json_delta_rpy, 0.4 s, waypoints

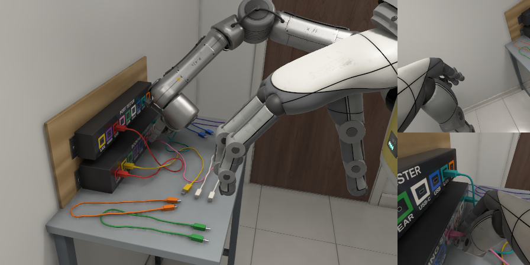R 747 -287 51, 55 -13 -82, -17 -98 4, 2, tips 16 37 134, 18 63 136, 7 49 68, -11 46 60. L 462 403 396, 0 0 -100, -100 0 0, 104, tips 9 10 133, 25 -112 135, 6 -113 135, -11 -113 131. Base. Camera 535 696 585, 6 -89 -46, -100 -8 4

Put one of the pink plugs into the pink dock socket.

{"right": {"position": {"x": -22.5, "y": 9.6, "z": 22.4}, "rotation": {"roll": 0.4, "pitch": -0.2, "yaw": 2.6}, "grip": 0.00, "thumb": {"thumb_x": 1.1, "thumb_y": 15.5, "thumb_z": -4.4}, "index": {"index_x": 2.6, "index_y": -17.3, "index_z": -6.2}, "middle": {"middle_x": 0.0, "middle_y": -2.0, "middle_z": 10.0}, "ring": {"ring_x": 0.0, "ring_y": -2.0, "ring_z": 9.0}}, "left": {"position": {"x": 0.4, "y": -0.1, "z": -0.1}}}
